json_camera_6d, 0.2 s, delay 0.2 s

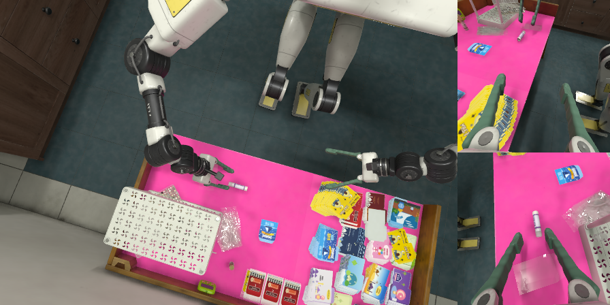R -8 102 1013, 56 32 76, -29 94 -18, 50. L 381 61 986, -81 6 58, 9 -97 23, 124. Camera 1080, 0 -19 -98
{"right": {"position": [-0.008, 0.102, 1.013], "rotation": [0.778, 0.118, -0.617, -0.289, 0.939, -0.185], "gripper": 0.050}, "left": {"position": [0.381, 0.061, 0.986], "rotation": [-0.579, -0.242, -0.778, 0.091, -0.968, 0.233], "gripper": 0.124}}

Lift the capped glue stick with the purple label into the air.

{"right": {"position": [-0.001, 0.117, 1.017], "rotation": [0.786, 0.122, -0.606, -0.285, 0.941, -0.180], "gripper": 0.050}, "left": {"position": [0.381, 0.061, 0.986], "rotation": [-0.578, -0.242, -0.779, 0.091, -0.968, 0.233], "gripper": 0.124}}
